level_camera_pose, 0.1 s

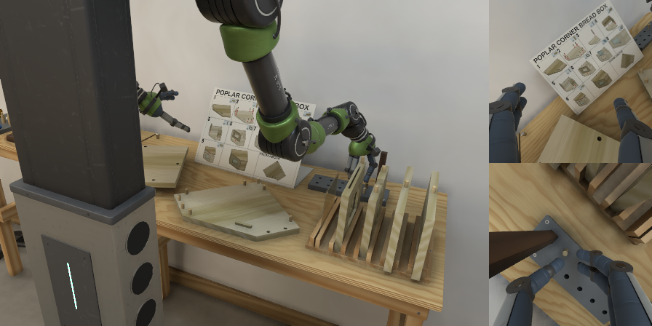R 398 597 1190, 11 99 -10, -91 6 -41, 18, tips 0 -18 146, 12 17 146, -12 17 146. L -210 422 1319, 67 40 63, 39 54 -75, 126, tips 0 75 145, 12 -74 147, -12 -74 147. Base. Camera 654, 1 42 91, 100 -2 0
R599649548511599490409506459018t500500500i500500500m500500500 L448605580567540563539554425126t500500500i500500500m500500500 B500500500

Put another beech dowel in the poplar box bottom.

R603650548511599493410507457018
